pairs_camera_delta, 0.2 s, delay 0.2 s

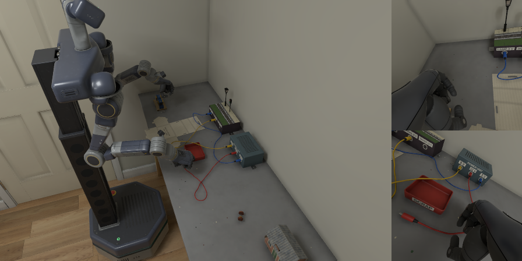R -58 168 1313, -3 64 77, 96 -18 19, 10, tips 18 30 106, 18 65 108, 7 44 74, -10 40 66, -21 39 59. L -161 -199 1593, 16 87 46, -59 46 -67, 10, tips 18 -29 106, 18 -65 107, 7 -43 75, -10 -40 66, -21 -39 60. Base. Camera 1020, -1 -76 -65

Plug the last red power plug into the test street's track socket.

R: position x=-3 y=+3 z=+3 rotation rx=+0.2 ry=-1.4 rz=-1.4 grip=+1 thumb thumb_x=+0 thumb_y=+0 thumb_z=+0 index index_x=+0 index_y=+0 index_z=+1 middle middle_x=+0 middle_y=+0 middle_z=+0 ring ring_x=+0 ring_y=+0 ring_z=+0 little little_x=+1 little_y=+0 little_z=+0 | L: position x=+0 y=+0 z=+0 grip=+1 thumb thumb_x=+0 thumb_y=+1 thumb_z=+0 index index_x=+0 index_y=+0 index_z=+0 middle middle_x=+0 middle_y=+0 middle_z=+0 little little_x=-1 little_y=+0 little_z=-1 | base forward=+0 left=+0 turn_left=+0.0
